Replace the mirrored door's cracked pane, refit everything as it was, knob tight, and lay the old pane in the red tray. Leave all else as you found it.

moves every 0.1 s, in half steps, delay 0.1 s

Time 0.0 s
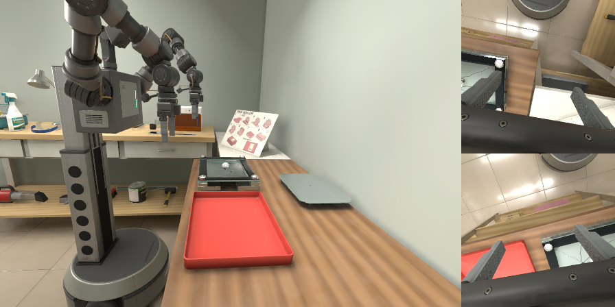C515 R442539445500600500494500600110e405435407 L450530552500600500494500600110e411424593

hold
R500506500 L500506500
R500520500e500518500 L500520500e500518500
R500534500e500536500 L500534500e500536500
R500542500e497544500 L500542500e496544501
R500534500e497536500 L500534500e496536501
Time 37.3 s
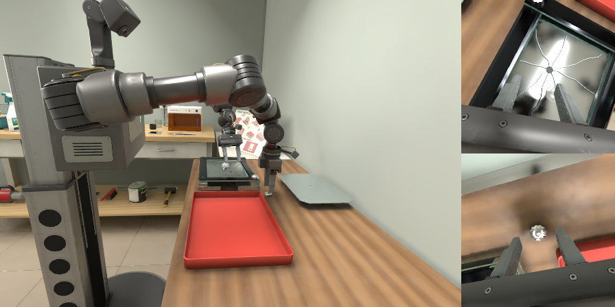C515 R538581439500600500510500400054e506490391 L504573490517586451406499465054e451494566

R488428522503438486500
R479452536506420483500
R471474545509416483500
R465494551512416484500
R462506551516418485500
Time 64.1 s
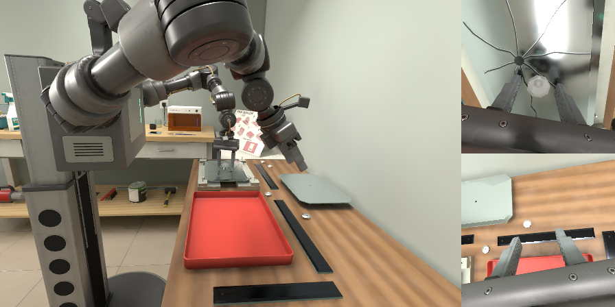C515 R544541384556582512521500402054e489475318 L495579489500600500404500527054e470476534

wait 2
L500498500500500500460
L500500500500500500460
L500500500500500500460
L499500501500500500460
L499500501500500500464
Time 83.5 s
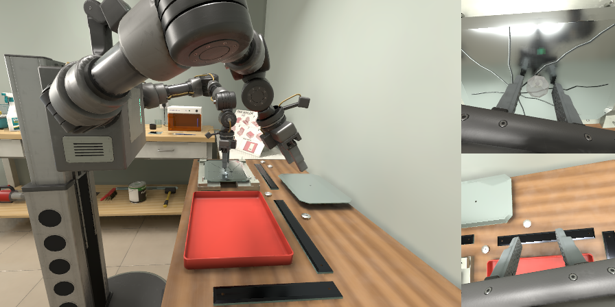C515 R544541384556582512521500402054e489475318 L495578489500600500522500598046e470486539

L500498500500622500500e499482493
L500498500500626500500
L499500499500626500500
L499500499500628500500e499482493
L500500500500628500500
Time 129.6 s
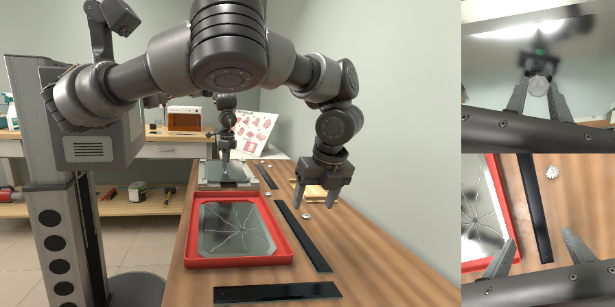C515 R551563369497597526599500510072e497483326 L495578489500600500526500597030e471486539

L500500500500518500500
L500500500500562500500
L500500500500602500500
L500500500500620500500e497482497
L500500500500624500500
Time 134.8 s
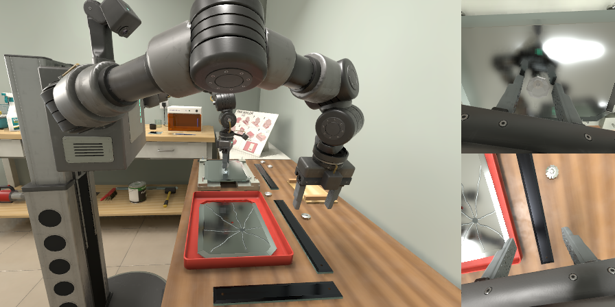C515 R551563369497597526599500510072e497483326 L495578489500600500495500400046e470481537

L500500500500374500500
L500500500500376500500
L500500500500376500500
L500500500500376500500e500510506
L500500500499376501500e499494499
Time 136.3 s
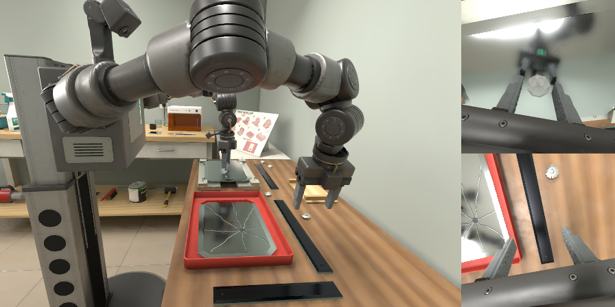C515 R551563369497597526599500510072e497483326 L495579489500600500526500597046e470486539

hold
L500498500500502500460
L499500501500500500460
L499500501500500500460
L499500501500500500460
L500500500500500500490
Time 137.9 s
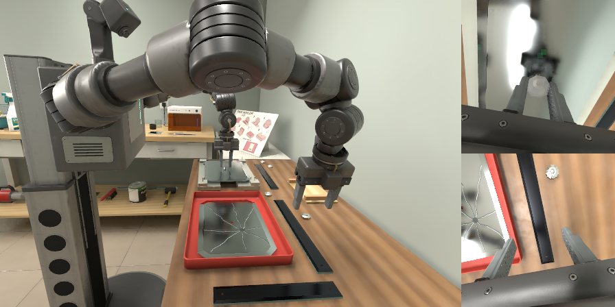C515 R551563369497597526599500510072e497483326 L495579488500600500600500501030e470482537

L501500501499626499500
L501500501499624499500e496482493
L501500501500626500500
L503500500500626500500
L503500500500626500500e499482490
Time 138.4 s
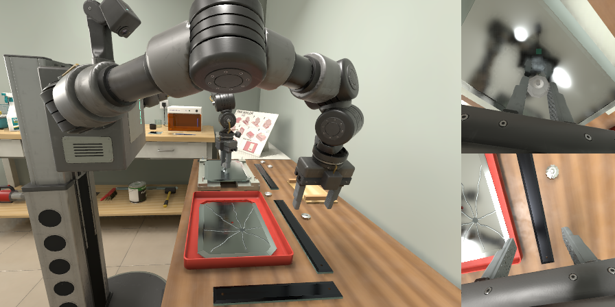C515 R551563369497597526599500510072e496483326 L495579489500600500550500413030e470477534

L503500500500626500500
L503500500500624500500e498478489
L503500500500624500500e499492496
L503500500500624500500
L503500500500626500500
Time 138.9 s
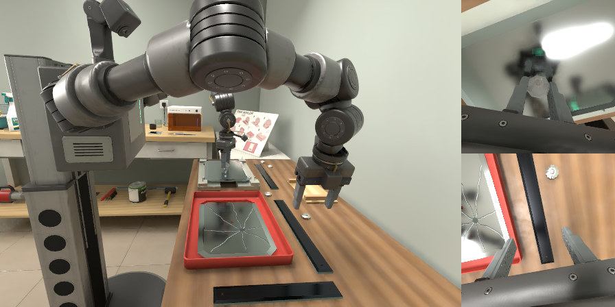C515 R551563369497597526599500510072e497483326 L495579489500600500449500414030e469473532

L504500499500624500500e500500500
L503500497500624500500e501510507
L501500499500624500500
L501500499500626500500
L501500499500626500500e500502503
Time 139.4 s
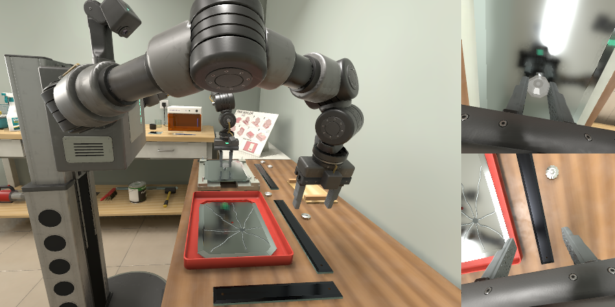C515 R551563369497597526599500510072e497483326 L495579489500600500400500502030e469474532

L501500499500626500500
L501500499500626500500
L501500499500608500500
L501500499500564500500
hold
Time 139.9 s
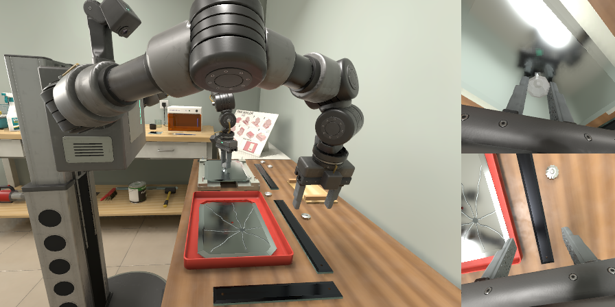C515 R551563369497597526599500510072e497483326 L495579489500600500447500585030e469472531

hold
hold
L500500500500500500516
hold
hold
hold
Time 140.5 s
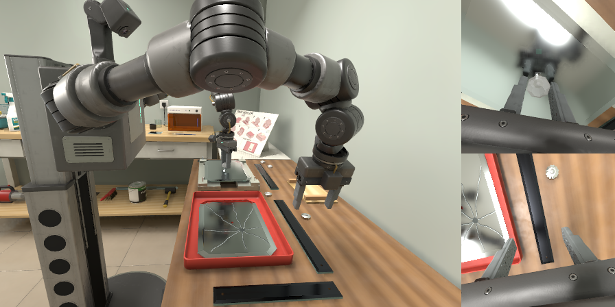C515 R551563369497597526599500510072e497483326 L495579489500600500451500587041e469472531

hold
hold
L500500500500482500500
L500500500500436500500
L500500500500394500500e501512510
L499500499500376500500
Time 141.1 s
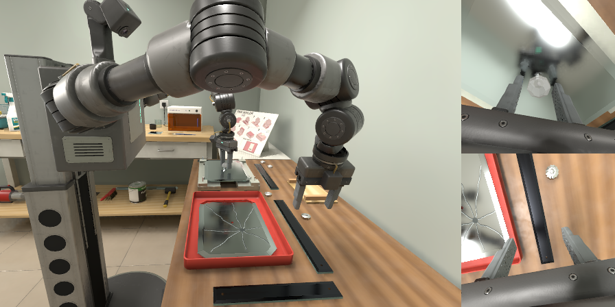C515 R551563369497597526599500510072e496483326 L495579489500600500437500578046e469473532

L500500500500374500500
L500500500500372500500
L499500501500370500500e501516513
L497500500500370500500
L499500499500372500500
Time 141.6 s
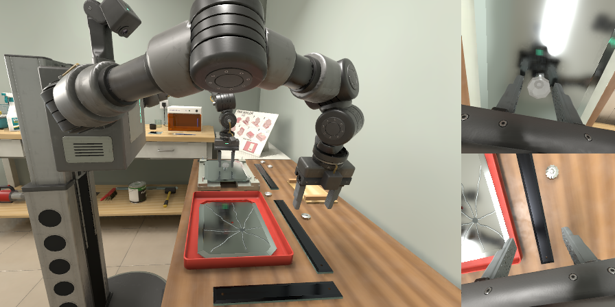C515 R551563369497597526599500510072e497483326 L495579489500600500402500482046e470477535

L500500500500372500500
L500500500500370500500e499516511
L500500500500370500500
L500500500500370500500
L500500500500372500500e501514507
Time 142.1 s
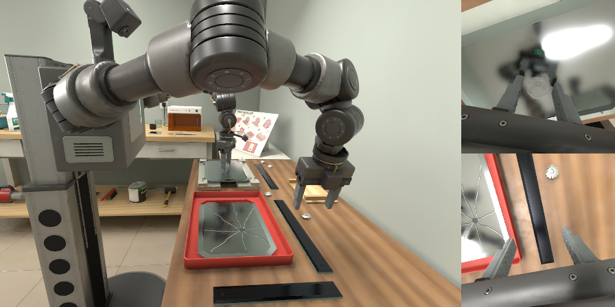C515 R551563369497597526599500510072e497483326 L495579489500600500471500404046e470482537

L500500500500372500500
L500500500500372500500
L500500500500372500500
L500500500500370500500e500504503
L499500501499388501500e499490496
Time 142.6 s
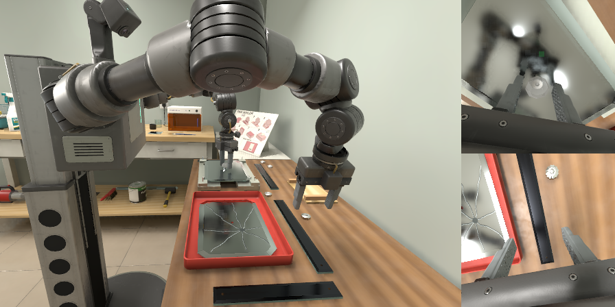C515 R551563369497597526599500510072e497483326 L495579489500600500571500430046e471486539

L500498500500434500500
hold
hold
hold
L500500500500500500460
L500500500500500500460
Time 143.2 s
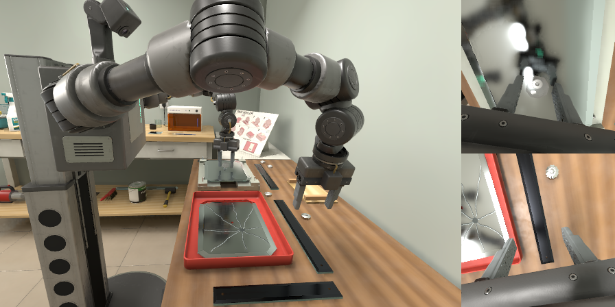C515 R551563369497597526599500510072e497483326 L495579489500600500597500474046e470485538

L500500500500500500460
L500500500500500500461
hold
hold
L501500499500516500500
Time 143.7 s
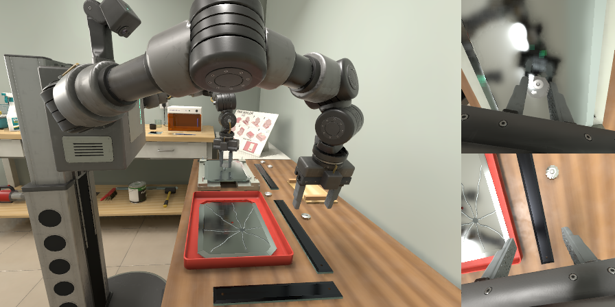C515 R551563369497597526599500510072e497483326 L495579489500600500597500474030e470485538

L501500499500556500500
L501500499500594500500e499482493
L501500499499612499500
L501500499499616499500
L501500499500616500500
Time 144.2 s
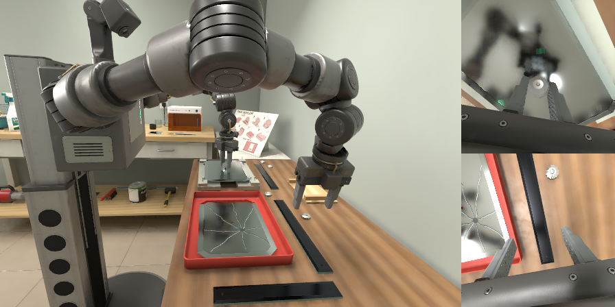C515 R551563369497597526599500510072e497483326 L495579489500600500564500424030e470483537

L501500499499616499500e498480491
L501500499499616499500
L501500499500616500500
L501500499500616500500
L501498499499608499500
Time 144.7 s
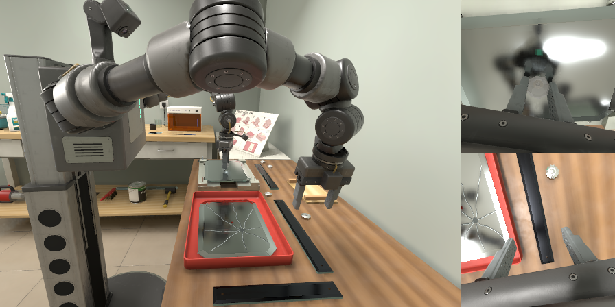C515 R551563369497597526599500510072e497483326 L495579489500600500472500404030e470479535

L501498499500586500500e497484494
L501498499500568500500
L501498499500560500500
L501498499500558500500
L503498500499558501500
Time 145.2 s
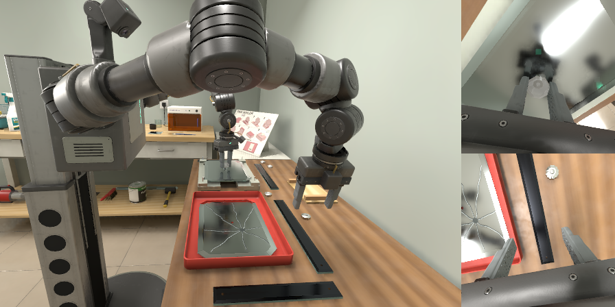C515 R551563369497597526599500510072e496483326 L495579489500600500419500442030e470476534

L503498500499558501500e499488493
L503498500500560500500
L503498500500560500500
L503498500500558500500
L503498500499554501500
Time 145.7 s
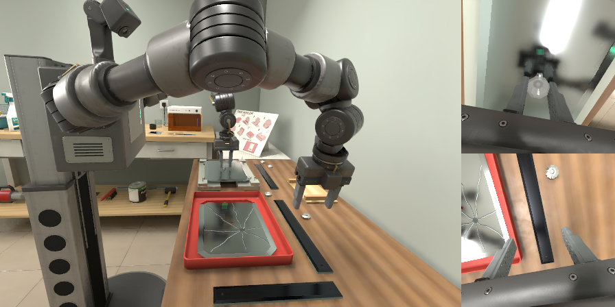C515 R551563369497597526599500510072e497483326 L495579489500600500401500487030e470474532

L503498500500542500500
L500500500500492500500
hold
hold
hold
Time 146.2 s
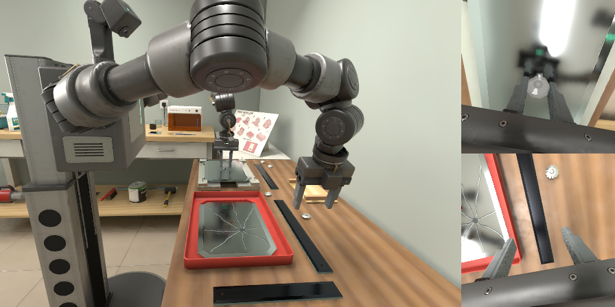C515 R551563369497597526599500510072e496483326 L495579489500600500400500499030e470473532

hold
L500500500500496500524
hold
hold
hold
L500496500
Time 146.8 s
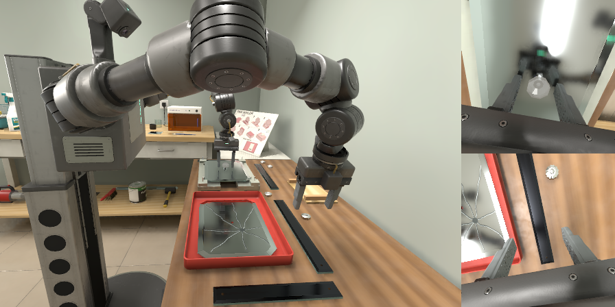C515 R551563369497597526599500510072e497483326 L495579489500600500400500497054e470474532

L500476500500500500500
L503456500500496500500
L514446501500472500500
L528448498500446500500
L541462498500426500500
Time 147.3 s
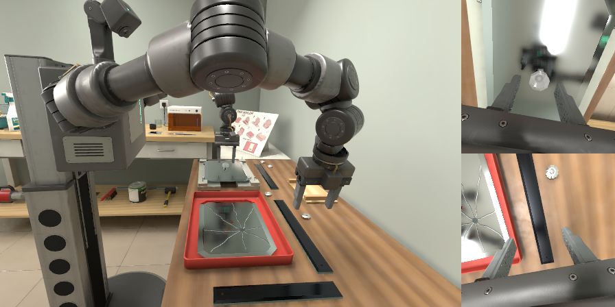C515 R551563369497597526599500510072e497483326 L496572489500600500400500491054e468469532

L548476497500418500500e508500482
L550488498500414500500e512508481
L550492498500414500500
L545494499500414500500
L543496499500416500500
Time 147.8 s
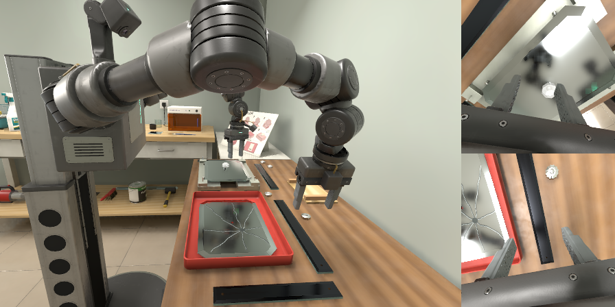C515 R551563369497597526599500510072e497483326 L507566488500600500429500429054e469470529

L541498498500416500500
L541500498501414499500
L541500498501414499500
L540500499500416500500
L540500499500416500500
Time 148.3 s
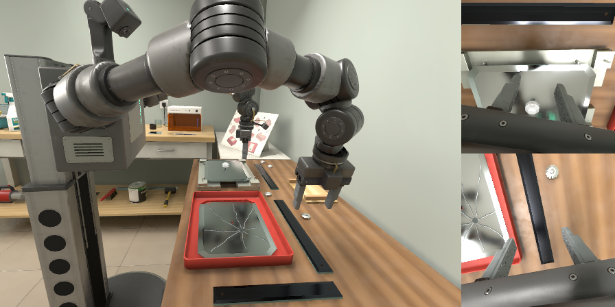C515 R551563369497597526599500510072e496483326 L518566487500600500495500400054e473476525

L540500499500414500500e514516471
L541502498501414499500e513508464
L543502499501414499500e511510465
L544504498501416499500e515518460
L544506498500414500500e515520454
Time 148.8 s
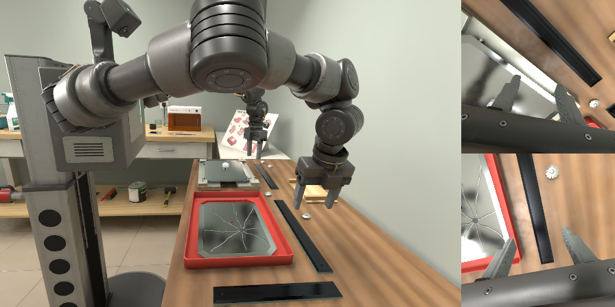C515 R551563369497597526599500510072e497483326 L528566487500600500562500422054e477480517

L547510498500416500500e515524448
L548512499500416500500
L547520498500420500500
L541528498500428500500e514544436
L530530497501446499500e509536451
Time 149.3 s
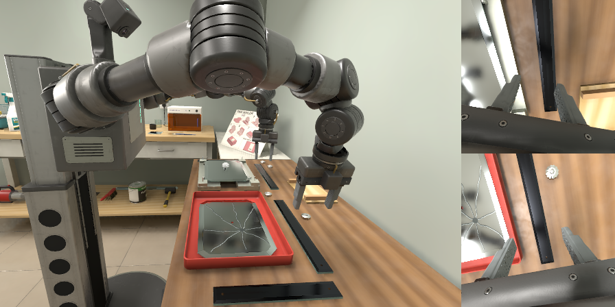C515 R551563369497597526599500510072e496483326 L539569486499600500598500482054e481488504

L517526501501464499500e506530471
L506516500501482499500e505522490
hold
L500500500500498500500
hold
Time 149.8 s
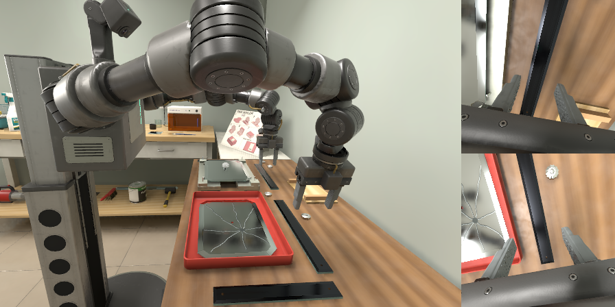C515 R551563369497597526599500510072e496483326 L544574486500600500599500511054e482494496

hold
hold
R498512513500500500482 L499518517500502500500
R497528524 L497540532
R494548541 L495564545500504500500
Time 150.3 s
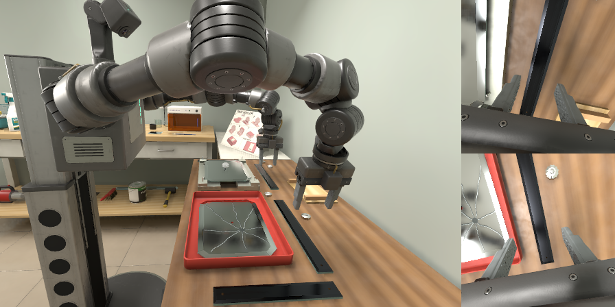C515 R551564369497597526600500510072e497483326 L544575487500600500599500511054e482495496

R495560551 L497574544
R493570558 L497562530
R493570558 L499540511
R492566548 L500518500
R493562536
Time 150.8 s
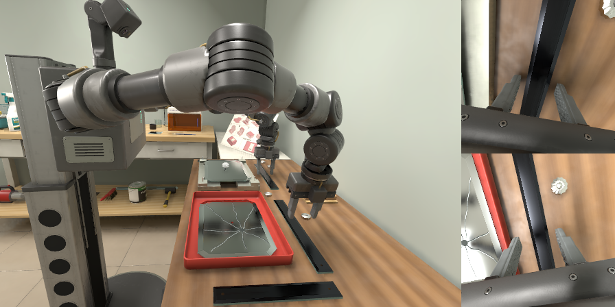C515 R550578382497597525599500510054e501492332 L543589495500600500600500510054e483503503

R496550520
R500534508
R501518501
hold
hold
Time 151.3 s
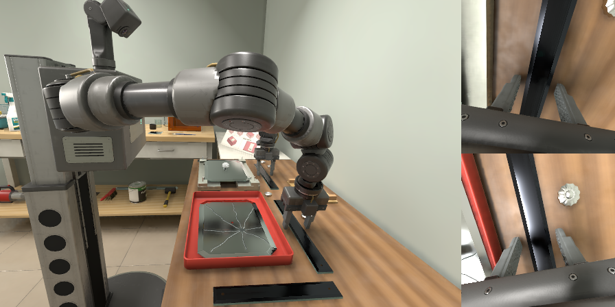C515 R549589387497597526600500510054e503498335 L543590495500600500600500510054e483504503

R500500500500502500460 L500500500499500499460
R500500500500502500460 L500500500500500500460
R500500500500500500460 L500500500500500500460
R500500500500500500460 L499500499500500500463
R499500499500500500464
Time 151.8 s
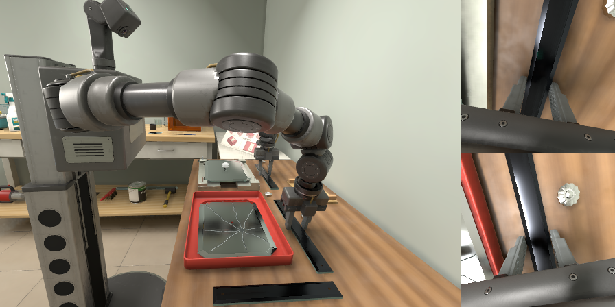C515 R549589387498597526600500509036e503499335 L543590495500600500600500510036e483504503

hold
R500498500 L500500500
R500492500
R499478501
R492446510
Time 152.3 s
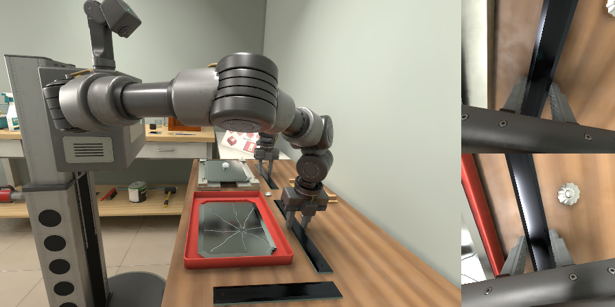C515 R549589386497597526600500509035e503498335 L543590495500600500600500510035e483504504

R482418522 L500498500
R459402551 L500490500
R436408578 L499476501
R416432601500498500500 L493438501
R407458612e508472541 L480406499
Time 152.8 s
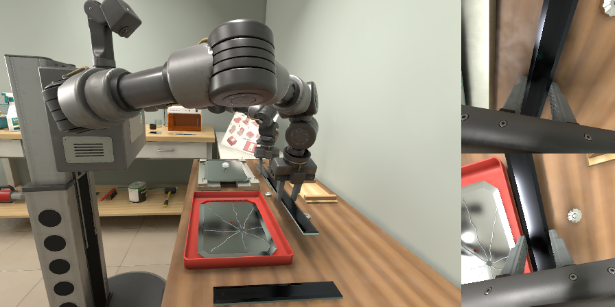C515 R540570398498597526600500509035e502488334 L543587495500600500600500510035e483503504

R407480612e513482553 L448402493500498500500
R413490606501498501500 L415418491
R413496606 L404458490e463440599
R407498612 L410504490499498501500e470468576
R403500616500498500500 L435534491
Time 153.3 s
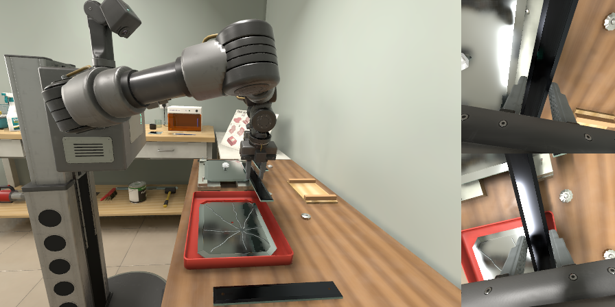C515 R518566425498597526599500510035e505484347 L527570493501600500599499511035e477486522

R403500619 L466532496
R404500620 L492516497
R401498620 L499506499
R400498619e485494632
R401500617501498501500e476494633
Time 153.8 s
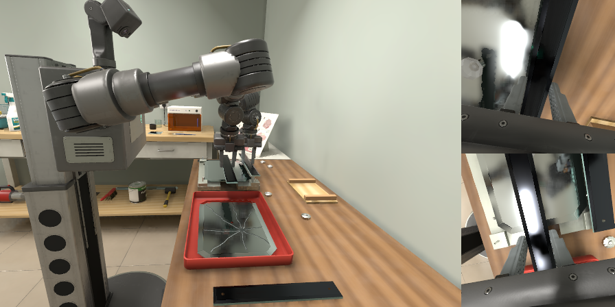C515 R495566454497597525599500511035e507484375 L521575492500600500599500512035e475486528

R403506619 L499498501
R406512616
R416524601
R434536579
R461536546
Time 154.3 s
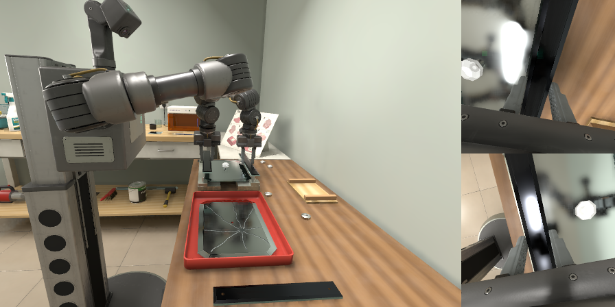C515 R472570482497597525599501512035e499485408 L521575492500600500599500512035e475486528

R484526518
R499512501
hold
hold
hold
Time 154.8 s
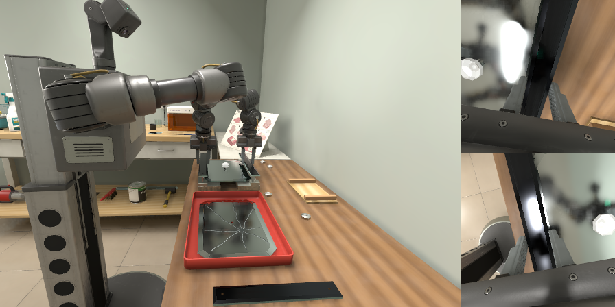C515 R469574486497597526599501511035e496489415 L521575492500600500599500512035e475486528

hold
hold
R499500499 L500500497
R499504499 L499504496
R499508499 L497506497
R500510497 L499508499
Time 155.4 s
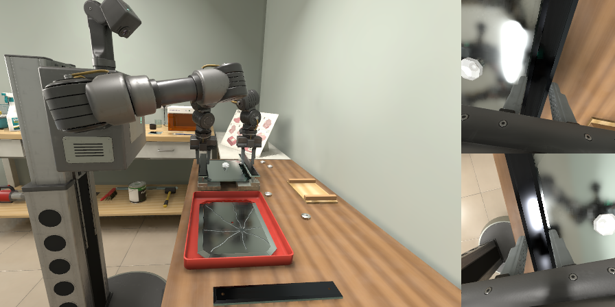C515 R469575486497597526599500512035e496490415 L521576492500600500599500512035e475487528

R500510500 L500510500
R500510500 L500510500
R500510500 L500510500
R499510499 L499510499
R499510499 L499510499
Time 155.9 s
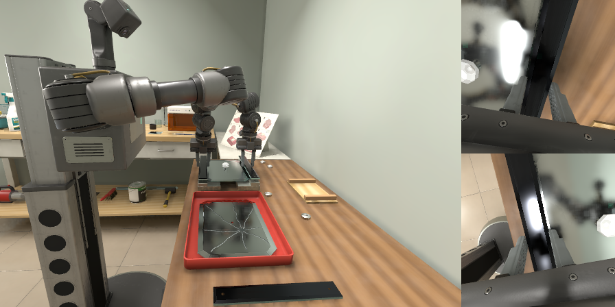C515 R469578486497597526599500512035e497492416 L521578492500600500599500512035e476488528

R499510499 L499510499
R500510500 L499510501
R500510500 L500510500
R500508500 L500508500
hold
